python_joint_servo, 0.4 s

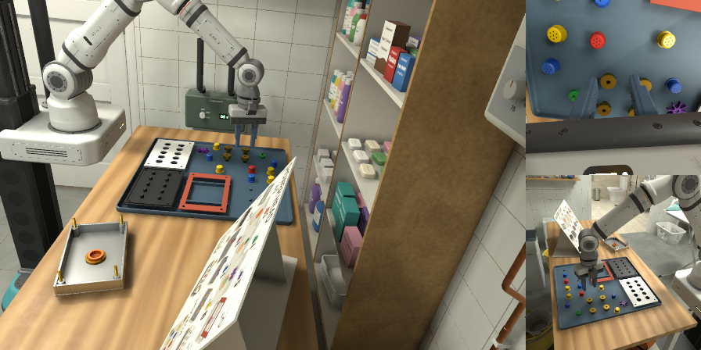R joints 9 36 93 -2 51 68, 632 -91 87, 0 -2 -100, -97 -24 1, 38. Torso joints 485. Base. Camera 642 -1196 614, 4 86 -50, 99 1 10
arm.servo_j([0.150, 0.635, 1.620, -0.026, 0.885, 1.191])
arm.gripper.move(0.038)
torso.move(0.485)
base.move(0.000, 0.000, 0.000)

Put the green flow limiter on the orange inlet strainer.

arm.servo_j([0.042, 0.765, 1.417, 0.001, 0.960, 1.275])
